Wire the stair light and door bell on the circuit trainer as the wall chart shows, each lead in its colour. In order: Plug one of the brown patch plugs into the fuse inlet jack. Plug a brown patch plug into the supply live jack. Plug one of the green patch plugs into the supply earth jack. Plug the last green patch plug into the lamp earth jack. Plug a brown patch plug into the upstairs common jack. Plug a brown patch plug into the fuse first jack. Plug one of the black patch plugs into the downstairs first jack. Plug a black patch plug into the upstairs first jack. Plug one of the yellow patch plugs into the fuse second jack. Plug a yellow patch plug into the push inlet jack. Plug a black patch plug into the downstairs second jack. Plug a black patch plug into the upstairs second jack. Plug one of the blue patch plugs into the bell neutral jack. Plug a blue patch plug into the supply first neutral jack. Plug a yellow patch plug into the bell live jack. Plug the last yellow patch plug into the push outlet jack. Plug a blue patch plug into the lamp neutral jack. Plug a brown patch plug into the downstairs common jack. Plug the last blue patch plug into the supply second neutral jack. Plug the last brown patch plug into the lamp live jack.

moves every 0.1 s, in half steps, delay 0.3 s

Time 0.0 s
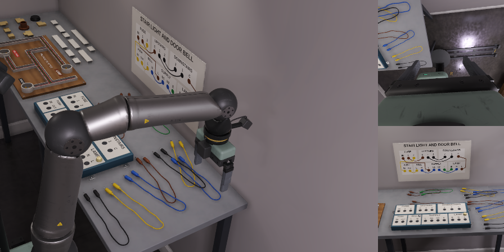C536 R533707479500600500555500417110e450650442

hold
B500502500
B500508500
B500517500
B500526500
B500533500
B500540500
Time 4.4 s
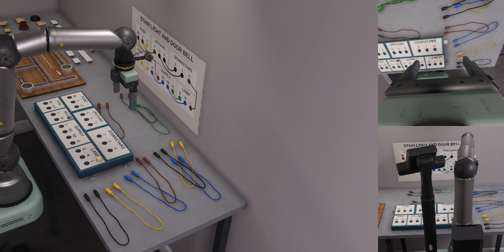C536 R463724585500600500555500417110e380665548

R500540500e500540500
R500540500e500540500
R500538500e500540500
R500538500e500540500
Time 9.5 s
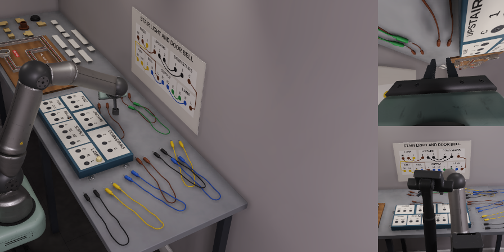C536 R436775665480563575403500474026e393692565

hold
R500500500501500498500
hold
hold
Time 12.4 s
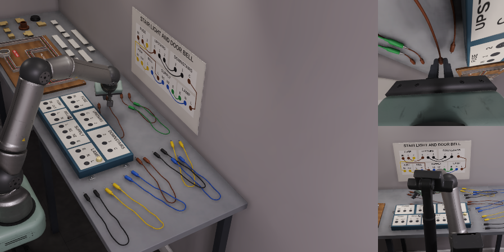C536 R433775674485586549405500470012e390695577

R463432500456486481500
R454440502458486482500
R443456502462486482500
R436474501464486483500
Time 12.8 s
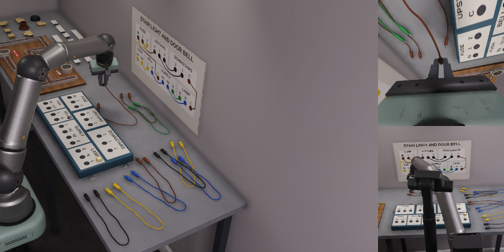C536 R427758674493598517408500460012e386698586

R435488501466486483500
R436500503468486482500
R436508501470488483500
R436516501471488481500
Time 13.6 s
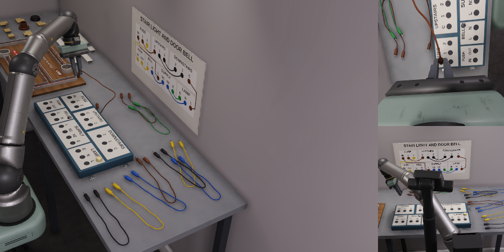C536 R399756675525591466419500441012e370708604

R480558500474490478500
R489556500475490481500
R494544498482492486500
R498530499490496492500
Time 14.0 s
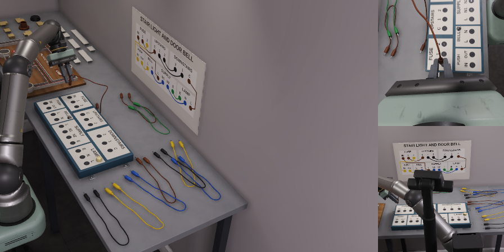C536 R393768674542577451424500435012e362716612

R500514500497498497500
hold
R500500500
hold
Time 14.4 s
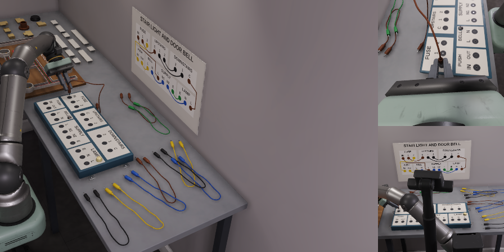C536 R392773674548571448426500432012e359720615

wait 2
R498506499
R499510497
R499514497
R498514499
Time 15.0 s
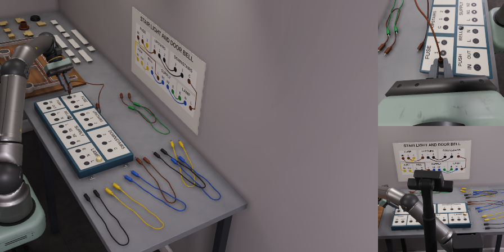C536 R392774674548571448426500432012e359720615

R499512502
R500510500
hold
R500504500
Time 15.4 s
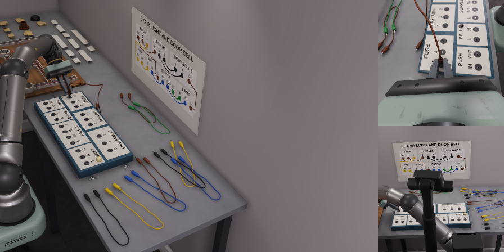C536 R392776674548571448426500432012e359720615

hold
hold
hold
hold
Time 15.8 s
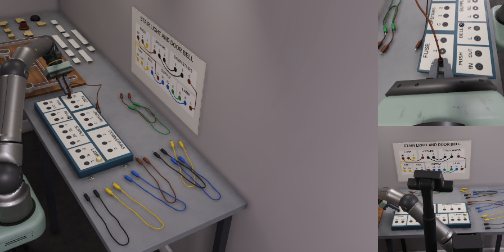C536 R392777674548571448426500432012e359720615

R500508500
R500512500
R500522500
R500528500
R500526500
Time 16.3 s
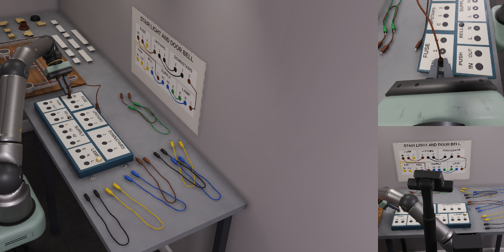C536 R392777674548571448426500432012e359720616

hold
R500512500
R500504500
R500502500
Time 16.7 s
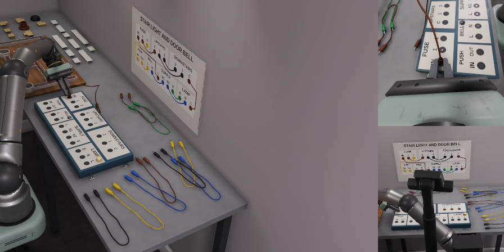C536 R392779674549570448426501432012e358721616

hold
hold
hold
hold
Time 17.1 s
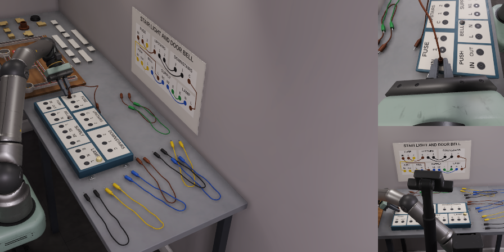C536 R392779674548570448426500432012e359721616

hold
hold
hold
hold
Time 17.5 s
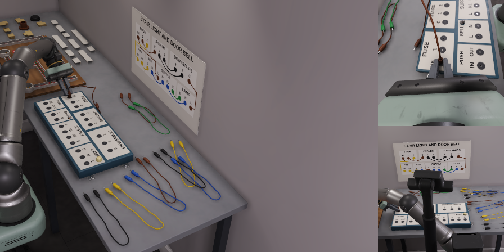C536 R392779674548570448426500432012e359721616

hold
hold
R500502500500500500514
hold
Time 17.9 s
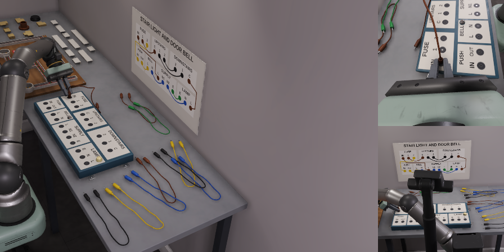C536 R392779674548570448426500432012e359721616

hold
R493492506
R487482516
R485466520506502507500
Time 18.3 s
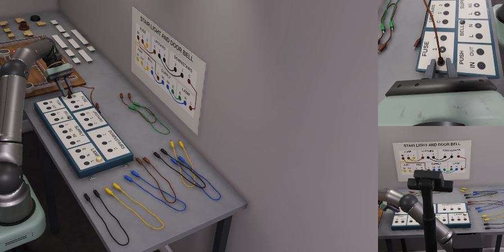C536 R392779674548570448426500432026e359721616

R491450516516508513500
R505446504523510518500
R518454494526512522500
R530462485527514522500
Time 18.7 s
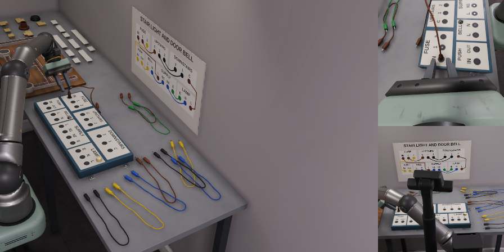C536 R389770678541578452424500435026e360721616

R536468481527512522500
R541474480530512521500
R543480479533514520500
R546484478533514520500
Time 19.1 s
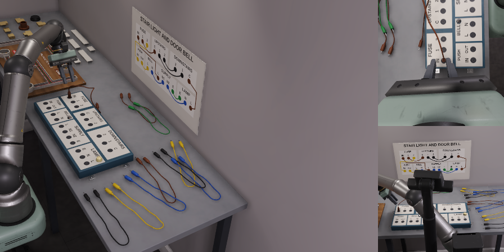C536 R396762674523592467418500442026e367710606

R550488480533512520500
R552494480533512518500
R552498479533514518500
R552500480533514518500
